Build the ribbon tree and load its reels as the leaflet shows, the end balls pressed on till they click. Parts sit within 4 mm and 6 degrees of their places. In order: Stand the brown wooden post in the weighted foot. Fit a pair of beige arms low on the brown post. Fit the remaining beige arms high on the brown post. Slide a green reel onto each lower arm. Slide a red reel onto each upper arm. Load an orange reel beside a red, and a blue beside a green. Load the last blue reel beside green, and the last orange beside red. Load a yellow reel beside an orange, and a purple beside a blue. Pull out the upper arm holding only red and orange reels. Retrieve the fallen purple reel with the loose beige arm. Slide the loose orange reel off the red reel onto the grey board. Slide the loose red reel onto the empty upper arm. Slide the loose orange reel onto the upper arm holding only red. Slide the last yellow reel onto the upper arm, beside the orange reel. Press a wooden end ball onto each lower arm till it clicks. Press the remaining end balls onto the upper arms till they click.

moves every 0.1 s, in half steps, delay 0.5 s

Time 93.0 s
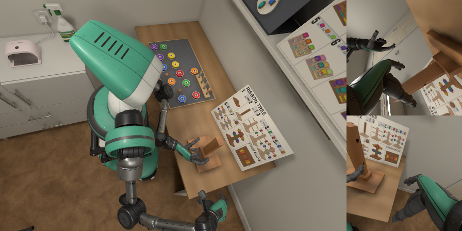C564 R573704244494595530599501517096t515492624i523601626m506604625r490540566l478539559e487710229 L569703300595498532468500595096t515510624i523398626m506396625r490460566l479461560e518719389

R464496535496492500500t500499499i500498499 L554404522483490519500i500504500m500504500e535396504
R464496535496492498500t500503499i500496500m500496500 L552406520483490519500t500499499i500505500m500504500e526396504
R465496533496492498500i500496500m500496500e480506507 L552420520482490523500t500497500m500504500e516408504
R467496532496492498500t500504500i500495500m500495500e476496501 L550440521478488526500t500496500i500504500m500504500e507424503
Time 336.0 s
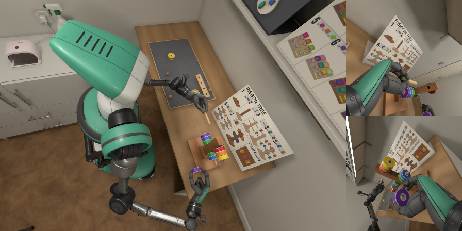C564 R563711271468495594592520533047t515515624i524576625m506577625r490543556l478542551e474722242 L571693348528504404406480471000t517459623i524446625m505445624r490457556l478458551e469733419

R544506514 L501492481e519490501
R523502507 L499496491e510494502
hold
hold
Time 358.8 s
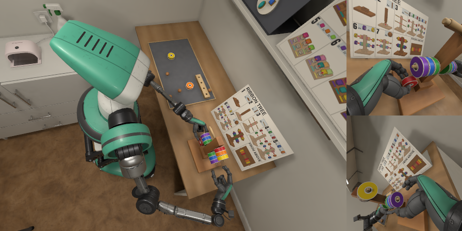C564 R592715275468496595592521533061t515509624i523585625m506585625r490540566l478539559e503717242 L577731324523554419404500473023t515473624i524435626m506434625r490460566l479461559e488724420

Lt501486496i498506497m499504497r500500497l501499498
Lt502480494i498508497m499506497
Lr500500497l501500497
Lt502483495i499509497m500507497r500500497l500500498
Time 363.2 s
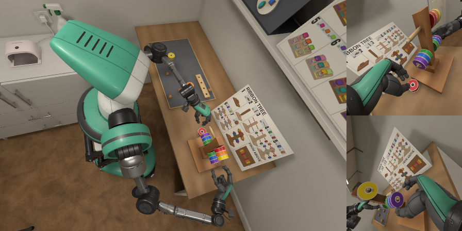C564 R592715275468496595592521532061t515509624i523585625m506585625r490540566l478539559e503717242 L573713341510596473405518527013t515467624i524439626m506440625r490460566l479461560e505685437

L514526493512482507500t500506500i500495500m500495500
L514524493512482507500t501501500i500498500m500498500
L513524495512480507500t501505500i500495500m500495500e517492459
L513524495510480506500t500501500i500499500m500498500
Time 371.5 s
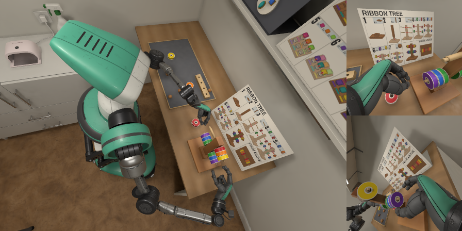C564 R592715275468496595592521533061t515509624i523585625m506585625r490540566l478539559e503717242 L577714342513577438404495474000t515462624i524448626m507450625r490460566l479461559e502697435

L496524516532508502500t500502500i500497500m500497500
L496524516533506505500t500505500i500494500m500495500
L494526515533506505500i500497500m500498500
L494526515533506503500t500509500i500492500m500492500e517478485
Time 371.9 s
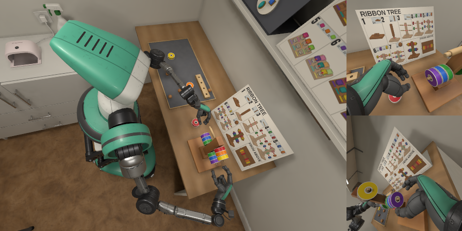C564 R592715275468496595592521533061t515509624i523585625m506585625r490540566l478539559e503717242 L577717343511583445403496476013t515467624i524439626m507439625r490460566l479461559e503695435

L495526513532506502500t500503500i500498500m500497500e517478485
L495522513529506503500t500507500i500494500m500494500
L496520514526506504500t500503500i500497500m500498500
L496516509520504504500t500508500i500492500m500493500
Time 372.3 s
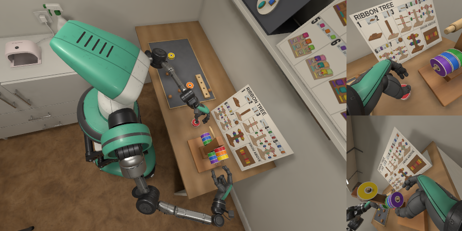C564 R592715275468496595592521533061t515509624i523585625m506585625r490540566l478539559e503717242 L575723347506594466402499480026t515473624i524433626m506432625r490460566l479461559e506691433

L498508504513502501500t500509500i500491500m500491500
L499504502
hold
hold
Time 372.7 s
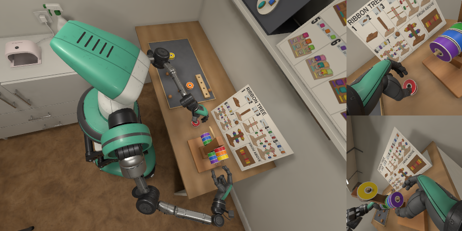C564 R592715275468496595592521533061t515509624i523585625m506585625r490540566l478539559e503717242 L574728351503599489401501484039t515480624i524426626m506426626r490460566l479461559e509687429

hold
hold
L500510500
L497522501
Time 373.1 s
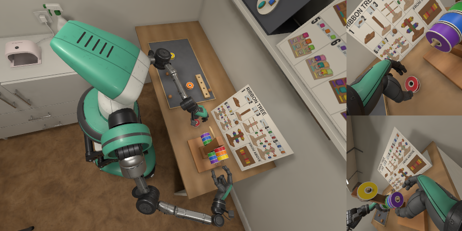C564 R592715275468496595592521533061t515509624i523585625m506585625r490540566l478539559e503717242 L574731353501600499401501486058t515490624i524416626m506417626r490460566l479461559e511686427

L497534501
L499538502500502500500t500496500i500502500m500503500
L500534500t500494500i500504500m500505500
L500522500t500494500i500504500m500505500
L498512499t500495500i500505500m500505500
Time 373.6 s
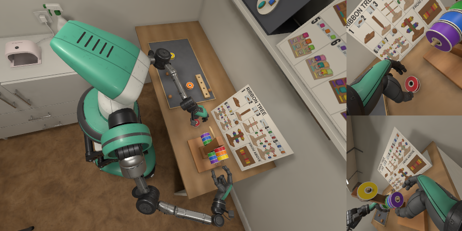C564 R592715275468496595592521533061t515509624i523585625m506585625r490540566l478539559e503717242 L574732353501600499401501486061t515491624i524415626m506415626r490460566l479461559e511687427

Lt500496500i500505500m500505500
Lt500501500i500505500m500501500
Lt500499500i500501500m500501500
Lt500493499i499502499m500503499r500500498l500500499
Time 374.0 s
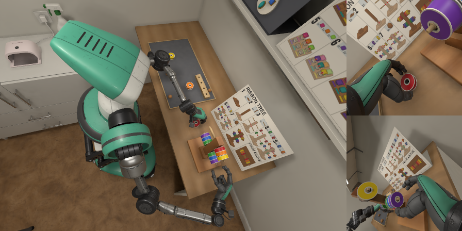C564 R592715275468496595592521532061t515509624i523585625m506585625r490540566l478539559e503717242 L574739353501600499401500487055t515488624i524417626m506418626r490460566l479461559e510690427

Lt501487498i499504499m500506498r500500497l501500497
Lt501486498i499505499m500506498r500500497
L500496500t501486498i500507499m500507498r500500497l501499497
L499480502r500500497
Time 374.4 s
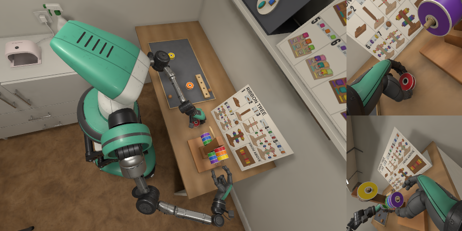C564 R592715275468496595592521533061t515509624i523585625m506585625r490540566l478539559e503717242 L574741353501600499401501487049t515486624i524422626m506422626r490460566l479461559e509691427

L498462504m500507499r500500497l500500498e504478506
L498442504r500500497l500500498e506470507
L498428504e507468505
L498424506r500499497l500499498e507468505
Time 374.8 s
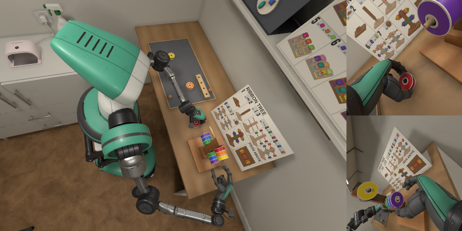C564 R592715275468496595592521533061t515509624i523585625m506585625r490540566l478539559e503717242 L573741353501600499401500487047t515484624i524422625m506422625r490460563l479461557e509691427

L500422506e507466505
L500424504494498500500e503470508
L497428501487496499500r499499498l500499499
L496444498477496499500
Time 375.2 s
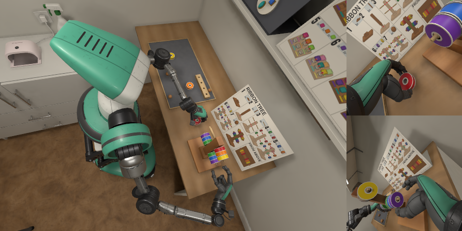C564 R592715275468496595592521533061t515509624i523585625m506585625r490540566l478539559e503717242 L573731354501600499401501487047t515484624i524423625m506422625r490460560l479460554e510687428

L497462497468494498500
L498476495465494496500r500498499l500499499
L497482492463494495500
L497484492463494495500
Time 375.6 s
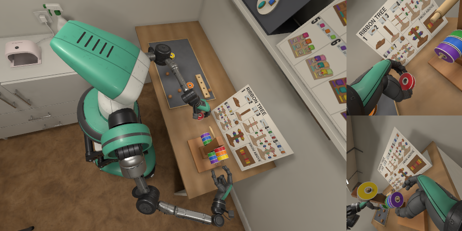C564 R592715275468496595592521533061t515509624i523585625m506585625r490540566l478539559e503717242 L573715355501600496401501486047t515484624i524423625m506422625r490459557l479459552e511680430

L497482492463492495500
L497482492463492495500
L497484492463494495500e474526522
L497484492465494496500
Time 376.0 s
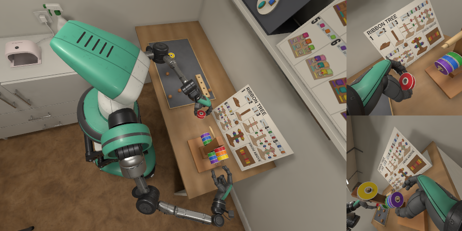C564 R592715275468496595592521533061t515509624i523585625m506585625r490540566l478539559e503717242 L573707353505596473402500482047t515484624i524423625m506422625r490457556l478458551e508682434

L497484492465494496500
L497484492462494497500
L497486492462492497500
L497484492463492495500
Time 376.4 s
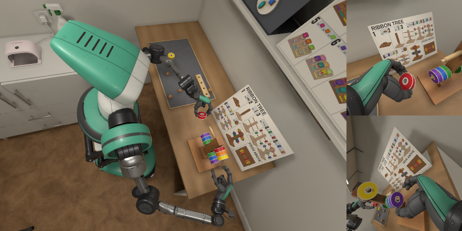C564 R592715275468496595592521533061t515509624i523585625m506585625r490540566l478539559e503717242 L572703350510585448403498477047t515484624i524423625m506422625r490457556l478458551e502689439

L496484490463492495500
L496486490463494495500
L498486490463494495500
L498486490463492495500e473538493
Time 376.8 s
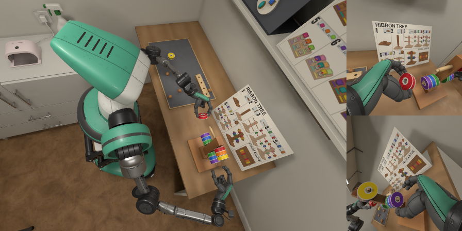C564 R592715275468496595592521533061t515509624i523585625m506585625r490540566l478539559e503717242 L572699348515567427404493474047t515484624i524423625m506422625r490457556l478458551e497695442

L496486488463492495500
L496486488463492495500
L498486484463494495500
L502488475465494496500
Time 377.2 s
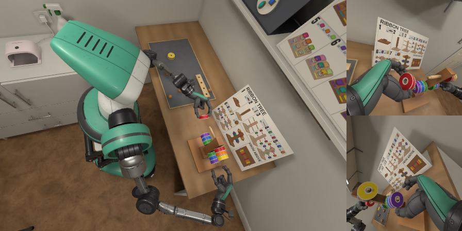C564 R592715275468496595592521533061t515509624i523585625m506585625r490540566l478539559e503717242 L571695345522544413405489471047t515484624i524423625m506422625r490457556l478458551e491704443

L508492466467494495500
L508496464474494496500
L509500469481496499500
L505498483
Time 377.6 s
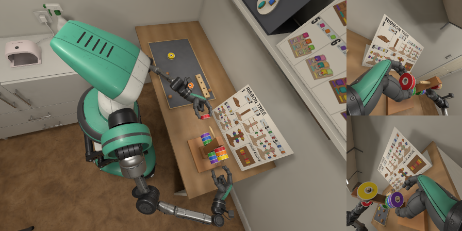C564 R592715275468496595592521533061t515509624i523585625m506585625r490540566l478539559e503717242 L571691342528518406406484469047t515484624i524423625m506422625r490457556l478458551e485713440

L502498494
hold
hold
L498500499
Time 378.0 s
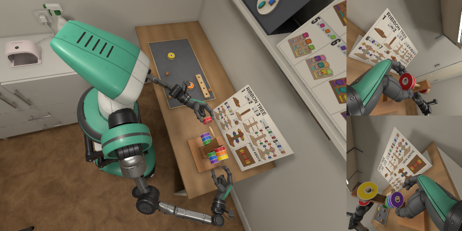C564 R592715275468496595592521533061t515509624i523585625m506585625r490540566l478539559e503717242 L573689335531497405407481470047t515484624i524423625m506422625r490457556l478458551e482724429

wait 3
L501500498
L500500494500498500500
L500502489
L500502489
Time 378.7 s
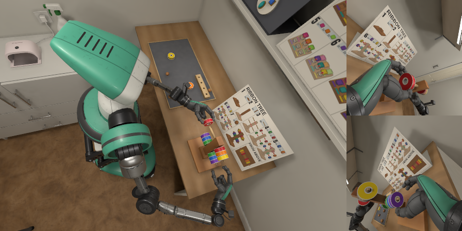C564 R592715275468496595592521533061t515509624i523585625m506585625r490540566l478539559e503717242 L573688334532495405407480470047t515484624i524423625m506422625r490457556l478458551e481726425

L502502490502498501500
L502500490
L502500490500500500500e508496497
L504498491e507494499
L504498491
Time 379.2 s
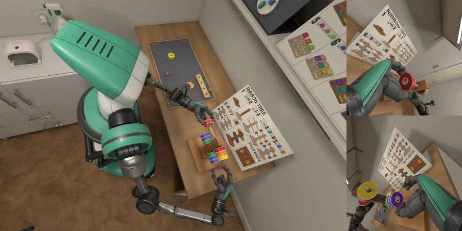C564 R592715275468496595592521533061t515509624i523585625m506585625r490540566l478539559e503717242 L574689332533495406407480469047t515484624i524423625m506422625r490457556l478458551e482726423

L502498490
L502500490
L504500491
L504498491
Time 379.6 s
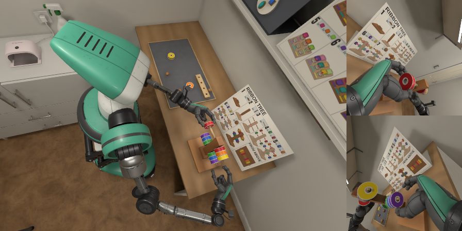C564 R592715275468496595592521532061t515509624i523585625m506585625r490540566l478539559e503717242 L574689330533495406407480468047t515484624i524423625m506422625r490457556l478458551e483727421

L502498490
L501498492
hold
hold
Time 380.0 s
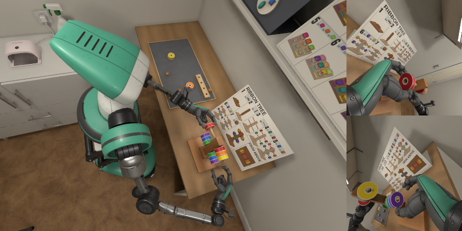C564 R592715275468496595592521533061t515509624i523585625m506585625r490540566l478539559e503717242 L575689328533495406407480469047t515484624i524423625m506422625r490457556l478458551e484726419

hold
hold
L504500484
L510500472500502500500
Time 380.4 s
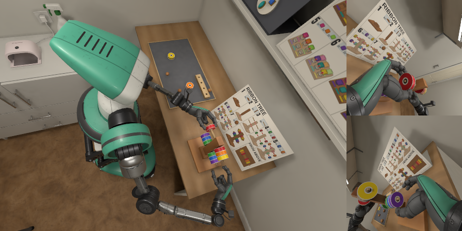C564 R592715275468496595592521533061t515509624i523585625m506585625r490540566l478539559e503717242 L576689326533495406407480468047t515484624i524423625m506422625r490457556l478458551e485727417

L514498462500504500500
L514498460
L513498464503502499500
L510498470503502499500t500490499i499504500m500506499e520490482
L505498483t500497500i500501500m500502500
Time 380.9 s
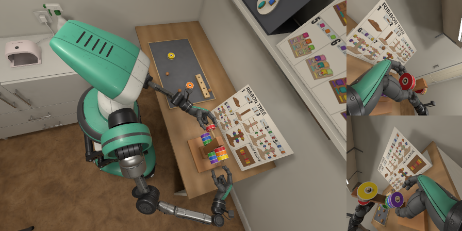C564 R592715275468496595592521533061t515509624i523585625m506585625r490540566l478539559e503717242 L576689325533495406407480468047t515484624i524423625m506422625r490457556l478458551e485727416

L502500496501500498500t500501500i500499500m500499500
Lt500501500i500499500m500499500
Lt500501500i500498500m500498500
Lt500502500i500498500m500498500
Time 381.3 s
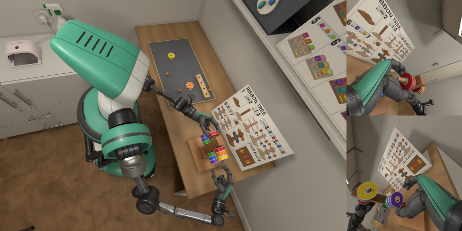C564 R592715275468496595592521533061t515509624i523585625m506585625r490540566l478539559e503717242 L579689317531496405407480471047t515484624i524423625m506422625r490457556l478458551e489726410

Lt500505500i500495500m500495500r500501501l500501501
Li500495500r500501502l501503503
Lr500502506l501502505
L499498502r500501504l500501503
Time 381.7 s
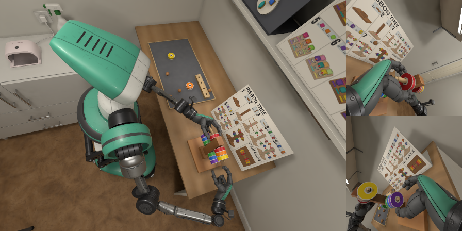C564 R592715275468496595592521533061t515509624i523585625m506585625r490540566l478539559e503717242 L580689315530496405406481471050t515486624i524421625m506421626r490457556l478458551e491725409

L493500517r500501507l500499504
L487502536r500501505l500500503
L480504559i499500500r500501503
L476504574r500500502l500500501e469496574
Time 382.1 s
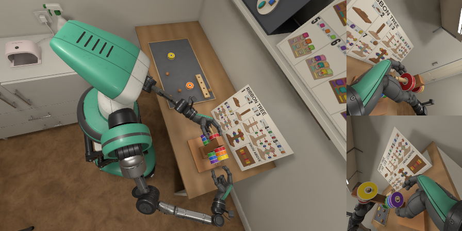C564 R592715275468496595592521533061t515509624i523585625m506585625r490540566l478539559e503717242 L580689315530496405406481471059t515490624i524417625m506416626r490458557l478459552e491725409

L476508583508502501500r500500501l500500501
L482514586517504501500
L488520580527506503500
L493524573533508503500
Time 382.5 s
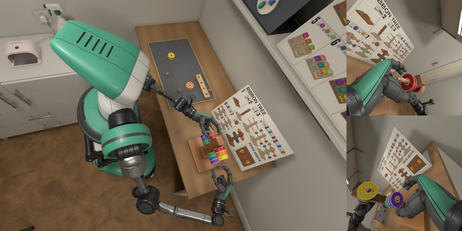C564 R592715275468496595592521533061t515509624i523585625m506585625r490540566l478539559e503717242 L579689318531496405406481471061t515491624i524415625m506416626r490459564l478460557e489725412

L496526572535508504500l501501501e494424586
L496526572535508504500
L495526569537508505500
L495526569537508505500
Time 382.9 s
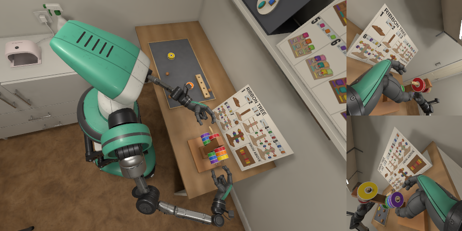C564 R592715275468496595592521533061t515509624i523585625m506585625r490540566l478539559e503717242 L573691335530502405406483470061t515491624i523415625m506416626r490460566l478460559e483722430

L497526570538508503500
L498526568536508502500
L496526568535508504500
L494524567537508505500
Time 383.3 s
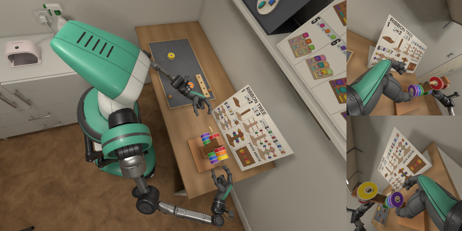C564 R592715275468496595592521533061t515509624i523585625m506585625r490540566l478539559e503717242 L572698351524527407405487471061t515491624i523415625m506416626r490460566l479461559e480707448

L496524568537508505500e485462520
L496526568535506504500e487466516
L496526568535506504500
L495528565537508505500
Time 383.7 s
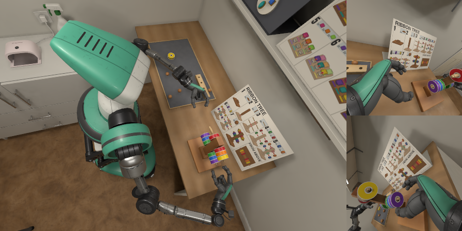C564 R592715275468496595592521532061t515509624i523585625m506585625r490540566l478539559e503717242 L571704367519552416404492474061t515491624i523415625m506416626r490460566l479461560e476696457

L495528565537508505500
L496528568536506502500
L496528566536506502500
L496528566535508504500
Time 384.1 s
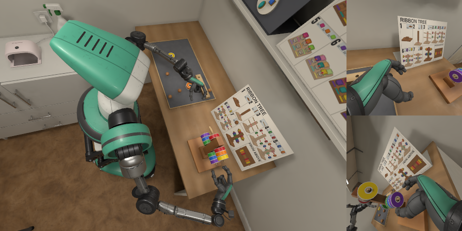C564 R592715275468496595592521533061t515509624i523585625m506585625r490540566l478539559e503717242 L569711382513573433403496477061t515491624i523415625m506416626r490460566l479461560e473688462

L495528565535508504500
L495530565537506505500
L495528563535506504500
L495526559533506503500e494490504
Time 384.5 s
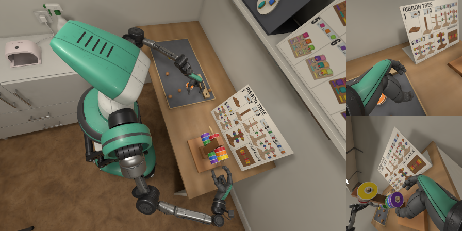C564 R592715275468496595592521533061t515509624i523585625m506585625r490540566l478539559e503717242 L568718397507589454402498481061t515491624i523415625m506416626r490460566l479461560e470684464

L497520544525504502500e497490503
L497514529517504501500
L498508514
hold
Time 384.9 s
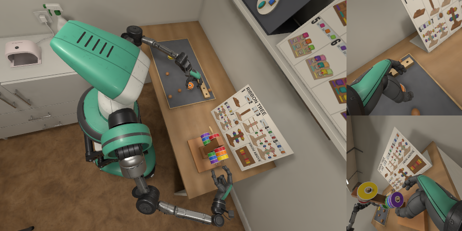C564 R592715275468496595592521532061t515509624i523585625m506585625r490540566l478539559e503717242 L567725413503598479401500486061t515491624i523415625m506416626r490460566l479461560e468683465

hold
hold
hold
L500516500502498501500
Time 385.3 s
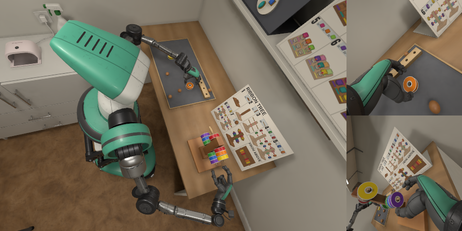C564 R592715275468496595592521532061t515509624i523585625m506585625r490540566l478539559e503717242 L566729424500600498401500490061t515491624i523415625m506416626r490460566l479461560e467681465

L499534502t500497500i500503500m500503500
L501542503503498499500t500494500i500505500m500505500
L499538502i500505500m500505500
L498522499t500495500i500505500m500505500
Lt500496500i500505500m500506500
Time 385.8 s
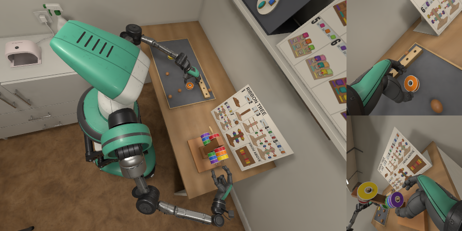C564 R592715275468496595592521533061t515509624i523585625m506585625r490540566l478539559e503717242 L566730424500600499401500490061t515491624i523415625m506416626r490460566l479461560e467681465

Lt500501500i501500500m500506500
Lt500497500i500501500m500501499
L500500500t500490499i500503500m500502499r500500498l500500498
Lt501484498i499506499m500504498r500500497l501500497
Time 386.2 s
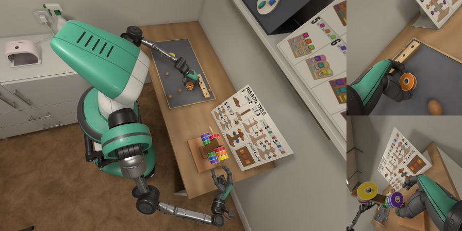C564 R592715275468496595592521532061t515509624i523585625m506585625r490540566l478539559e503717242 L566738425500600501401500489051t515486624i523420625m506420626r490460566l479461560e467684465

Lt501487498r500500497
L500496500t501487498i499508499m500508498r500500497l501499497
L500480500r500500497
L500460500r500500497l500500498
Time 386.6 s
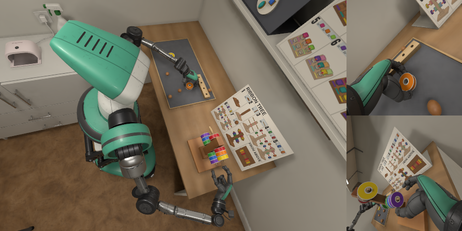C564 R592715275468496595592521533061t515509624i523585625m506585625r490540566l478539559e503717242 L566738424501600501401501489049t515486624i524422625m506423626r490460566l479461559e467684464

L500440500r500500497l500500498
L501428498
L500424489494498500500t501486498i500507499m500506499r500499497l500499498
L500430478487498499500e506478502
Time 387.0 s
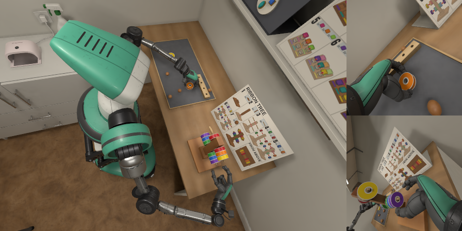C564 R592715275468496595592521532061t515509624i523585625m506585625r490540566l478539559e503717242 L566738424500600501401501489047t515484624i524422625m506423625r490460562l479460556e467684464

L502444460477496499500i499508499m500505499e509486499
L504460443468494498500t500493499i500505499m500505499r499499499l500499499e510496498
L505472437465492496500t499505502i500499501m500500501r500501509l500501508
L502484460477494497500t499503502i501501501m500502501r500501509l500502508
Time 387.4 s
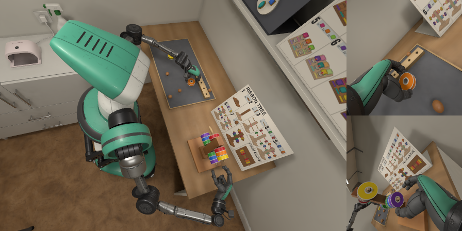C564 R592715275468496595592521533061t515509624i523585625m506585625r490540566l478539559e503717242 L566725424501600500401501489047t515485624i524423625m506423625r491460559l479460553e467681465

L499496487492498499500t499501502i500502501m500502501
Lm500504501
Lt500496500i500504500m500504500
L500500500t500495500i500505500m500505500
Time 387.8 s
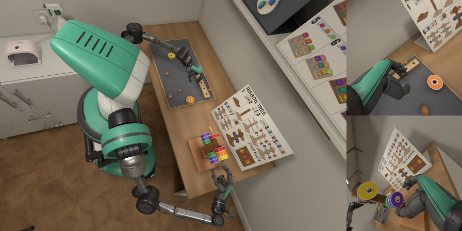C564 R592715275468496595592521533061t515509624i523585625m506585625r490540566l478539559e503717242 L567714414503598481401500485023t516470622i523431624m506432624r490459557l479459552e469678465

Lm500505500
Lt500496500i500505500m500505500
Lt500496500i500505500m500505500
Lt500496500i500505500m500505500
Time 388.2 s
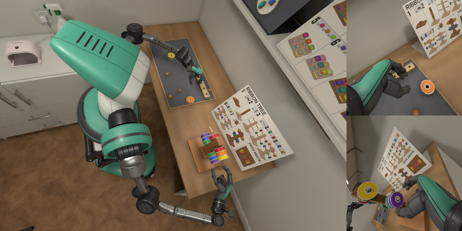C564 R592715275468496595592521533061t515509624i523585625m506585625r490540566l478539559e503717242 L567712410505597475401500483024t515472625i524433625m506434625r490460566l478461560e470679465

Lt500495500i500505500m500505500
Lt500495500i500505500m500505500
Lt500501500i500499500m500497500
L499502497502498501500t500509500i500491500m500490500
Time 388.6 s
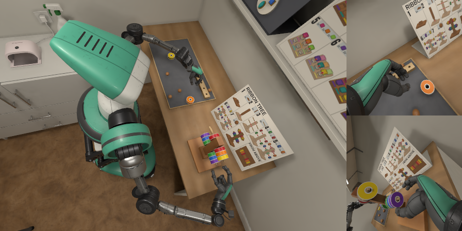C564 R592715275468496595592521533061t515509624i523585625m506585625r490540566l478539559e503717242 L567712410505597475401500483014t515467624i524438625m506440625r490460566l478461560e470679465

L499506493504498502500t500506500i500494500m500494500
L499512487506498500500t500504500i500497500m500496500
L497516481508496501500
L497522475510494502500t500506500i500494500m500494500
